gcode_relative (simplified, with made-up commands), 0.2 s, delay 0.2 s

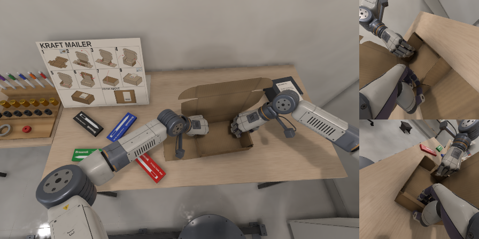R 535 -112 34, 1 -9 -100, -10 99 -9, 19, tips 15 31 123, 21 63 125, 4 66 125, -13 66 121, -28 64 109. L 550 88 33, 25 2 -97, -7 100 0, 0, tips 18 -36 106, 20 -49 107, 6 -45 63, -10 -43 56, -22 -42 51. Base. Camera 252 166 728, 47 -1 -88, -5 -100 -2

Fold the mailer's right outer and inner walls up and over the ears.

T1 G91 G1 X0.0 Y0.0 Z0.0 A0.0 B0.0 C0.0 S19.6
T1 M100 (thumb) -0.6 -1.1 -0.3
T1 M100 (middle) 0.0 -1.0 -0.1
T1 M100 (little) -0.5 -2.3 0.0
